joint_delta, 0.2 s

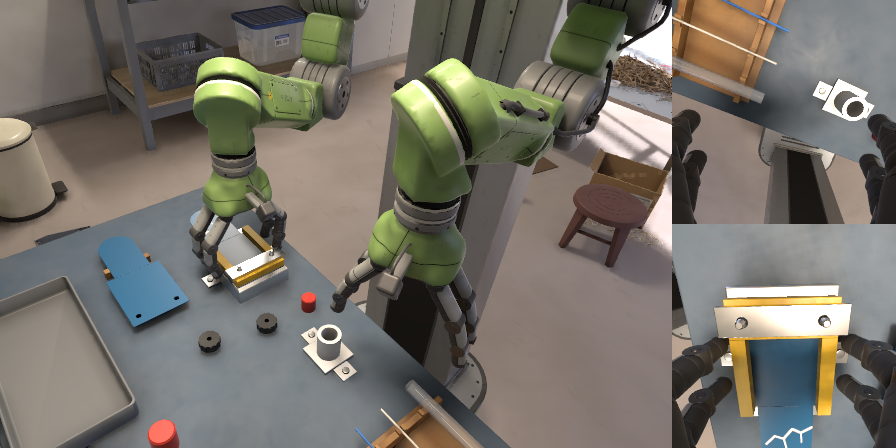R joints -20 -17 24 109 114 155 142, 359 -96 861, 0 0 -100, 99 -15 0, 89, tips 19 -52 147, 18 53 147, -18 52 147, -18 -53 147. L joints 0 -54 85 81 120 147 -136, 360 198 943, 0 0 -100, 23 -97 0, 126, tips 18 74 147, 18 -74 147, -18 -74 147, -18 74 147. Torso joints 750. Base. Camera 705 375 1377, -60 -50 -62, -67 74 5

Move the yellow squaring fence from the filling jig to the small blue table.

R500500500500500500500496t500501500i500496500m500495500r500504500
